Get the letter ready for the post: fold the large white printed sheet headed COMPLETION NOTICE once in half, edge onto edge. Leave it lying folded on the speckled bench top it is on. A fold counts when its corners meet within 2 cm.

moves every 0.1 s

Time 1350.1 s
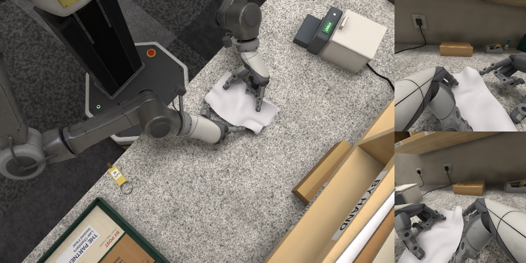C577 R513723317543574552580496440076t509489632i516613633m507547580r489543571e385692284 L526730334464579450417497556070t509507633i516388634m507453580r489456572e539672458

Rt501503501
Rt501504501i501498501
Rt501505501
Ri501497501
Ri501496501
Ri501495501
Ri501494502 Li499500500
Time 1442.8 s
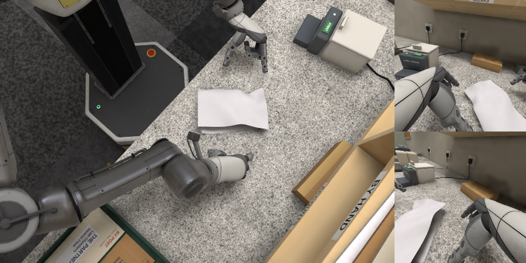C577 R516719289505589545599501486066t509495634i516607635m507547580r489543571e410639248 L527714353490574434401497512068t509507634i516392636m507453580r489456572e532672472

R496503490518504498500e510474495
R496505492518504498500i500501500e528460497
R497505491517504498500e549447503
R497506487516505498500e553458509
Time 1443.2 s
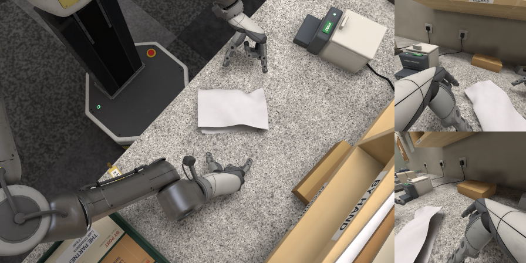C577 R516720285511574566598502480068t509494634i516609635m507548580r489543571e420625247 L527714353490574434401497512068t509507634i516392636m507453580r489456572e532672472

R497505487516504498500
R495505494512502499500
R496502499
hold
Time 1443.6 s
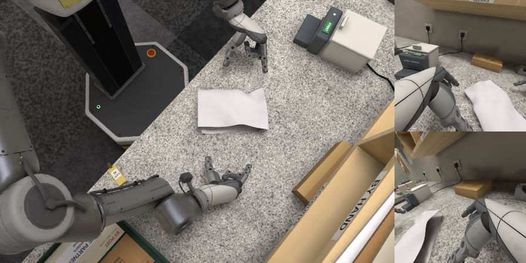C577 R515722282514565575597504478068t509494634i516609635m507548580r489543571e429621250 L527714353490574434401497512068t509507634i516392636m507453580r489456572e532672472

R499500502500500500500
hold
hold
R499499501
R499499502
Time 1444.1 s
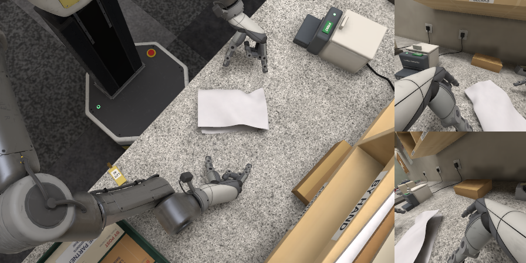C577 R515722283514565575597504478068t509494634i516609635m507548580r489543571e429621250 L528714353490574434401497512068t509507634i516392636m507453580r489456572e532672473

L500499500
hold
hold
L499500501
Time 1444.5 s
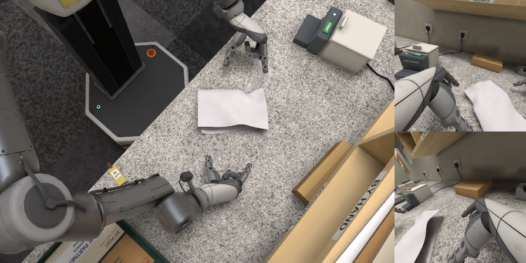C577 R515722283514565575597504478068t509494634i516609635m507548580r489543571e429621250 L528714353490574434401497512068t509507634i516392636m507453580r489456572e532672473

L495499499501499498500
L486497495503496492500
L480496491505494486500
L478497489506492484500e482537460
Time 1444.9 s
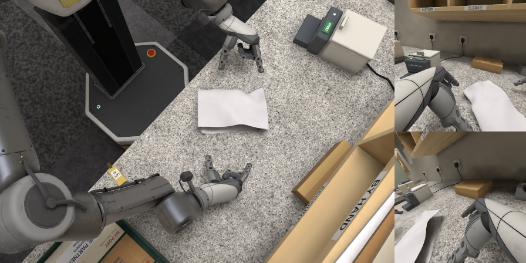C577 R515722283514565575597504478068t509494634i516609635m507548580r489543571e429621250 L523714350504578437401510506068t509507634i516392636m507453580r489456572e529679466

L480498488506492483500e482533458
L482498488505492483500e481530458
L485499488505493485500e481525462
L489500487504495489500e481520470
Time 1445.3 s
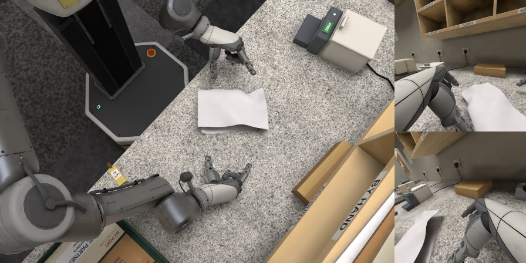C577 R515722283514565575597504478068t509494634i516609635m507548580r489543571e429621250 L518713345528579445405532497068t509507634i516392636m507453580r489456572e521692450

L492502486502497494500e481516479
L497505486501498498500e484512486
L500507487
L501507491
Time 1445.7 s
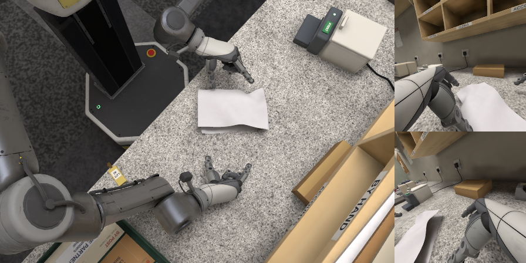C577 R515722283514565575597504478068t509494634i516609635m507548580r489543571e429621250 L517716339532579447406535495068t509507634i516392636m507453580r489456572e514697443

L500507494
L499508496
L499508497
L499508498
